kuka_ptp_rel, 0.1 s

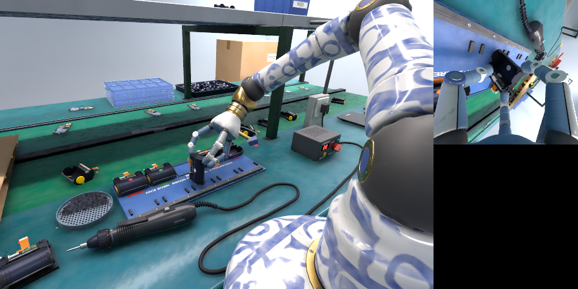R joints 61 61 50 94 0 61 -106, 497 -49 77, -3 74 -68, 12 67 73, 60, tips 0 -34 145, 36 18 147, -36 18 146. Torso joints 479. Base. Camera 41 283 399, 69 -57 -44, -63 -78 3

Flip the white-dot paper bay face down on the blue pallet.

PTP_REL {A1 0.24, A2 0.46, A3 0.10, A4 -0.04, A5 0.22, A6 -0.15, A7 -0.28}
GRIP(45.3)
